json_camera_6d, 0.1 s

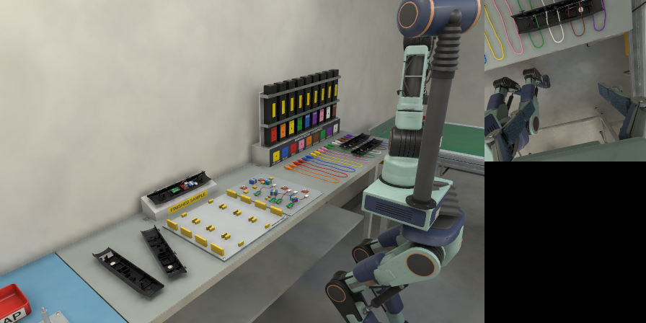R 783 -145 1637, 3 93 37, 66 -30 68, 138. Base. Camera 1448, -3 -93 -37
{"arm": {"position": [0.783, -0.145, 1.637], "rotation": [-0.746, -0.223, 0.627, 0.665, -0.299, 0.685], "gripper": 0.138}, "base": [0.000, 0.000, 0.000]}

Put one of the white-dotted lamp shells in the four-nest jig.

{"arm": {"position": [0.778, -0.146, 1.647], "rotation": [-0.783, -0.206, 0.587, 0.621, -0.311, 0.719], "gripper": 0.138}, "base": [0.000, 0.000, 0.000]}
